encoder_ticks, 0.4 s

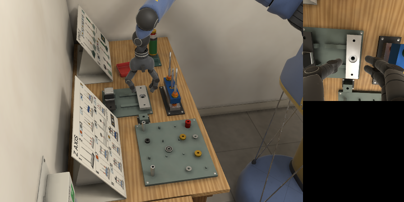R joints 115 34 -124 97 -68 17 -30, 813 -242 67, -1 0 -100, -100 0 1, 63, tips 0 -44 177, 15 42 178, -15 42 178. Torso joints 554. Base. Camera 961 933 976, -12 -76 -64, -99 16 0
3351,2439,632,3156,1278,2247,1712,63,0,-44,177,15,42,178,-15,42,178,554,0,0,2048

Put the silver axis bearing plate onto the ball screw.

3341,2435,631,3151,1283,2240,1710,64,0,-44,177,15,42,178,-15,43,178,554,0,0,2049
